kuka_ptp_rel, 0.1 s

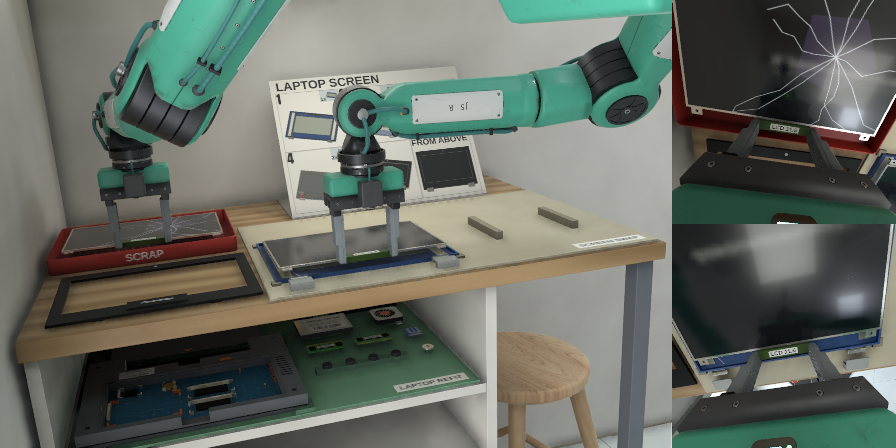R joints 43 0 -77 79 -139 91 -99, 468 120 32, -1 0 -100, -13 -99 0, 69. L joints 46 22 -23 43 31 -86 -9, 722 419 41, -1 0 -100, -13 -99 0, 69. Torso joints 784. Base. Camera -428 508 342, 90 -34 -26, -37 -93 -7

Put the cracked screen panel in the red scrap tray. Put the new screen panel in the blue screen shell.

R: PTP_REL {A1 -0.10, A2 -0.07, A3 -0.16, A4 -0.33, A5 -0.08, A6 -0.34, A7 -0.05}
R: GRIP(59.5)
L: PTP_REL {A1 0.14, A2 -0.35, A3 -0.07, A4 -1.34, A5 -0.12, A6 1.05, A7 -0.37}
L: GRIP(59.5)
